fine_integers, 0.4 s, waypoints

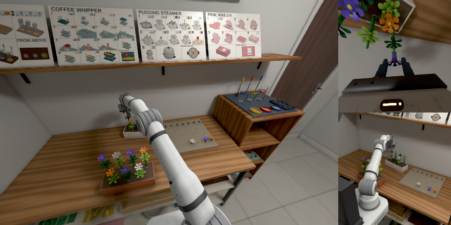R 868 315 238, 59 19 -78, -31 95 -1, 38. Base. Camera 9 131 766, 81 -18 -56, -21 -98 0
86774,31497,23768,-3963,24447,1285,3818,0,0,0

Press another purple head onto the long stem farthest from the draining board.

86803,31490,22262,-3979,24531,1265,41,14,0,-1
